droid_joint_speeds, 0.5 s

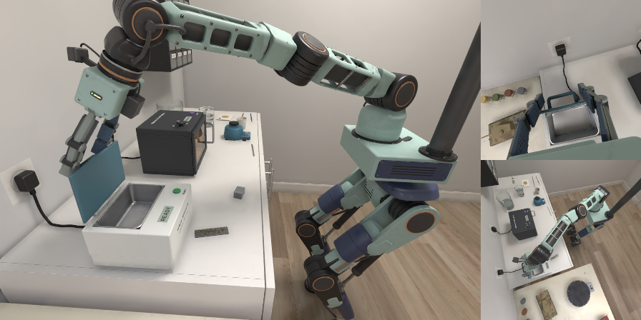R joints -24 73 61 18 103 -74 41, 765 367 204, 51 1 -86, 0 -100 -1, 82. Torso joints 315. Camera 452 778 422, 3 -89 -45, -100 -5 3

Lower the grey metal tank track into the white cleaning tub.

[0.05, -0.12, 0.02, 0.14, 0.01, -0.07, 0.05, 0.40, 0.000]
